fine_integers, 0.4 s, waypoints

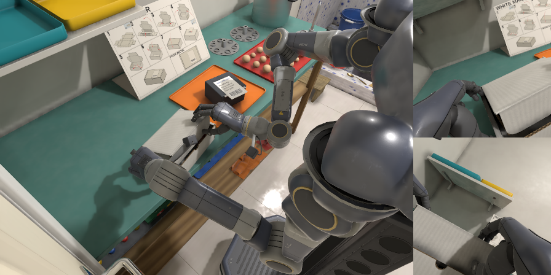R 435 -28 935, 75 15 -65, 66 -4 75, 36, tips 16 23 124, 23 74 125, 6 75 125, -10 41 61, -21 40 55. L 486 147 896, 13 -35 -93, -98 8 -17, 78, tips 15 -1 124, 25 -96 125, 6 -93 125, -10 -40 65, -21 -40 58. Base. Camera 149 462 1544, 31 -57 -76, -87 -50 2
43484,-2849,93466,17283,17860,9461,3593,1571,2343,12395,2345,7399,12545,644,7474,12512,-980,4111,6101,-2148,4036,5526,48636,14735,89629,19646,-22028,5319,7820,1463,-134,12445,2476,-9627,12474,613,-9282,12503,-1003,-3993,6528,-2144,-3956,5826,0,0,0

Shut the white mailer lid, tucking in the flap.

42949,-2723,93487,18938,18147,6165,3898,1572,2228,12407,2348,7528,12555,645,7608,12537,-992,4047,6075,-2145,4010,5556,48583,14713,89007,19603,-21957,4947,7684,1503,-199,12451,2379,-9326,12535,611,-9301,12504,-1009,-3988,6535,-2093,-3966,5797,-7,10,-2
